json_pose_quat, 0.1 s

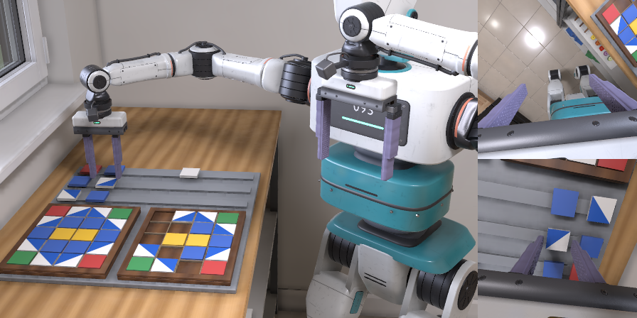R 348 -651 52, 0 0 -100, 61 -79 0, 57. L 295 79 283, 0 0 -100, 0 -100 0, 128. Base. Camera 1230 681 787, -66 -63 -41, -68 73 -2
{"right": {"position": [0.348, -0.651, 0.052], "rotation": [0.001, -0.947, -0.321, -0.002], "gripper": 0.057}, "left": {"position": [0.295, 0.079, 0.283], "rotation": [0.001, 1.000, 0.001, 0.000], "gripper": 0.128}, "base": [0.000, 0.000, 0.000]}

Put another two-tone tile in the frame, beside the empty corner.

{"right": {"position": [0.349, -0.651, 0.046], "rotation": [0.001, -0.947, -0.322, -0.001]}}
